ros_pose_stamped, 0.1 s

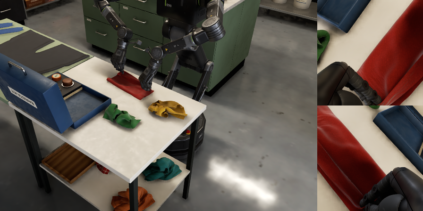R 433 -119 33, -11 -2 -99, 97 21 -11, 0, tips 14 49 123, 24 51 126, 5 37 120, -10 44 55, -22 42 51. L 475 112 33, -22 8 -97, -90 36 24, 0, tips 14 -37 125, 24 -47 125, 7 -50 127, -10 -43 56, -22 -42 51. Base. Camera 1643 998 1044, -65 -45 -61, -59 81 3
right_pose: {position: {x: 0.4327, y: -0.1185, z: 0.0327}, orientation: {x: -0.628, y: -0.776, z: 0.042, w: 0.037}}
right_gripper: {position: 0.0000}
right_thumb: {thumb_x: 0.0141, thumb_y: 0.0487, thumb_z: 0.1226}
right_index: {index_x: 0.0238, index_y: 0.0515, index_z: 0.1261}
right_middle: {middle_x: 0.0051, middle_y: 0.0373, middle_z: 0.1197}
right_ring: {ring_x: -0.0103, ring_y: 0.0436, ring_z: 0.0553}
right_little: {little_x: -0.0218, little_y: 0.0422, little_z: 0.0506}
left_pose: {position: {x: 0.4749, y: 0.1120, z: 0.0328}, orientation: {x: 0.557, y: -0.822, z: -0.097, w: 0.068}}
left_gripper: {position: 0.0000}
left_thumb: {thumb_x: 0.0135, thumb_y: -0.0366, thumb_z: 0.1247}
left_index: {index_x: 0.0241, index_y: -0.0472, index_z: 0.1247}
left_middle: {middle_x: 0.0066, middle_y: -0.0497, middle_z: 0.1266}
left_ring: {ring_x: -0.0100, ring_y: -0.0430, ring_z: 0.0561}
left_little: {little_x: -0.0220, little_y: -0.0421, little_z: 0.0510}
base: {forward: 0.0000, left: 0.0000, turn_left: 0.000}

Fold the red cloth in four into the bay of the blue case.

right_pose: {position: {x: 0.4309, y: -0.1182, z: 0.0268}, orientation: {x: -0.627, y: -0.775, z: 0.054, w: 0.047}}
right_thumb: {thumb_x: 0.0171, thumb_y: 0.0632, thumb_z: 0.1159}
right_index: {index_x: 0.0199, index_y: 0.0369, index_z: 0.1203}
right_middle: {middle_x: 0.0050, middle_y: 0.0386, middle_z: 0.1206}
right_ring: {ring_x: -0.0105, ring_y: 0.0437, ring_z: 0.0549}
right_little: {little_x: -0.0213, little_y: 0.0421, little_z: 0.0509}
left_pose: {position: {x: 0.4745, y: 0.1126, z: 0.0287}, orientation: {x: 0.556, y: -0.821, z: -0.105, w: 0.074}}
left_thumb: {thumb_x: 0.0215, thumb_y: -0.0794, thumb_z: 0.1006}
left_index: {index_x: 0.0163, index_y: -0.0280, index_z: 0.1147}
left_middle: {middle_x: 0.0033, middle_y: -0.0273, middle_z: 0.1119}
left_ring: {ring_x: -0.0102, ring_y: -0.0432, ring_z: 0.0560}
left_little: {little_x: -0.0216, little_y: -0.0421, little_z: 0.0510}
base: {forward: 0.0001, left: 0.0000, turn_left: 0.000}
